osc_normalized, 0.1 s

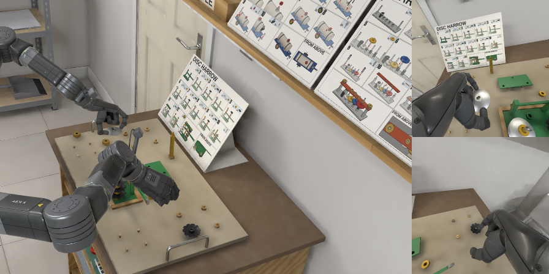R 559 -241 169, 30 30 -91, 71 -70 1, 34, tips 15 13 124, 15 80 125, 7 44 74, -10 40 66, -22 39 59. L 543 139 147, 11 -41 -91, -96 -27 0, 30, tips 16 -17 108, 16 -78 108, 7 -45 63, -10 -42 56, -22 -41 51. Base. Camera 64 -1255 1157, 43 70 -56, 88 -46 9

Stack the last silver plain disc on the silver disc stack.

[0.004, -0.005, -0.019, 0.000, 0.000, 0.000, 0.30, 0.000, 0.000, 0.000, 0.000, 0.000, 0.000, 0.000, 0.000, 0.000, 0.000, 0.000, 0.000, 0.000, 0.000, 0.000, -0.050, -0.072, 0.032, -0.001, 0.000, 0.106, 0.70, 0.000, 0.000, 0.000, 0.000, 0.000, 0.000, 0.000, 0.000, 0.000, 0.000, 0.000, 0.000, 0.000, 0.000, 0.000, 0.000, 0.000, 0.000]
